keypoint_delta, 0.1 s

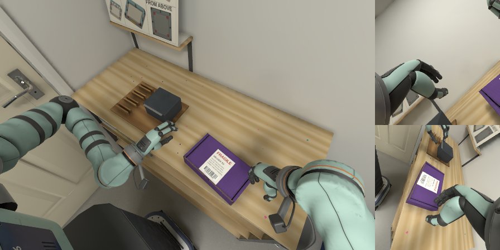R 159 478 106, 8 98 -20, -38 21 90, 35, tips 13 16 105, 18 63 105, 3 63 106. L -77 480 277, 60 56 57, -41 83 -39, 24, tips 13 -21 104, 18 -58 105, 4 -57 105. Base. Camera 646, -5 84 54, 100 6 0

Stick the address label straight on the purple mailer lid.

R507493488499498497506500489t500500500i500501500m500500500 L500500499498503499502496502t500500500i500500500m500500500 B500500500
